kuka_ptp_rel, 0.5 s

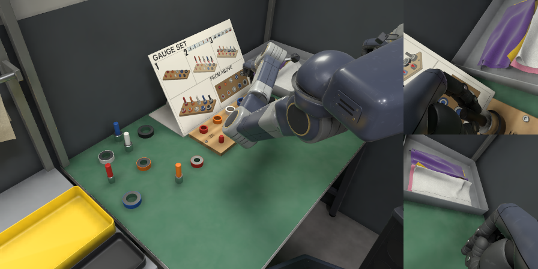R joints -11 37 40 122 -4 -113 -31, 450 -299 1032, 9 0 -100, 100 -4 9, 0, tips 21 44 80, 17 48 124, 6 43 74, -10 40 66, -22 39 60. L joints 5 51 -50 68 11 -66 37, 652 13 917, 14 0 -99, -98 13 -14, 7, tips 10 -35 123, 23 -54 124, 8 -59 125, -10 -43 56, -22 -42 51. Torso joints 604. Base. Camera -311 602 1602, 71 -27 -65, -36 -93 0

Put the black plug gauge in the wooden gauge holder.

L: PTP_REL {A1 -0.23, A2 -0.28, A3 -0.07, A4 -0.60, A5 -0.30, A6 0.69, A7 0.21}
L: GRIP(0.0)
L: SET_thumb({thumb_x 1.2, thumb_y 10.6, thumb_z 6.3})
L: SET_index({index_x 1.3, index_y -4.1, index_z 2.4})
L: SET_middle({middle_x -0.5, middle_y -3.7, middle_z 2.1})
